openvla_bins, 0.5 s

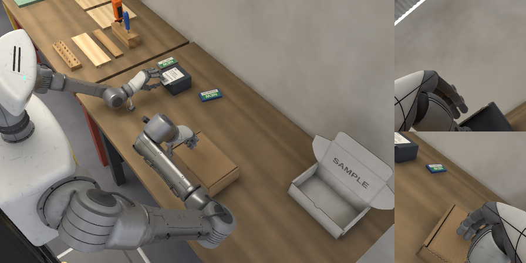R -70 62 1299, -11 65 76, 75 -44 49, 66, tips 12 10 134, 25 92 136, 6 92 135, -11 92 131. L -178 -237 1613, 67 -8 74, -41 78 46, 22, tips 15 -32 135, 25 -70 136, 7 -70 135, -11 -70 131. Base. Camera 1176, 3 -64 -77

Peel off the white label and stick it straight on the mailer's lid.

128 128 128 128 128 128 161 128 128 128 128 128 128 128 128 128 128 128 128 133 125 131 128 128 128 39 129 124 128 128 132 128 128 131 128 128 131 128 128 128 128
